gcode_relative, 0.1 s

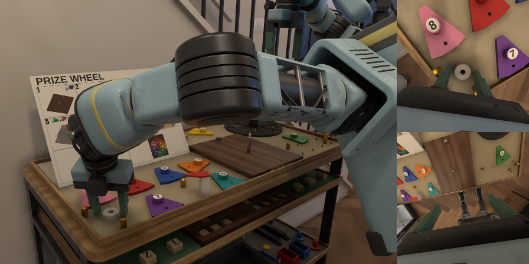R 363 40 337, 0 0 -100, 0 -100 0, 110. L 372 583 27, 16 -17 -97, -70 -71 1, 50. Base. Camera -234 851 408, 73 -61 -30, -64 -77 2

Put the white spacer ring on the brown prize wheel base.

G4 P0
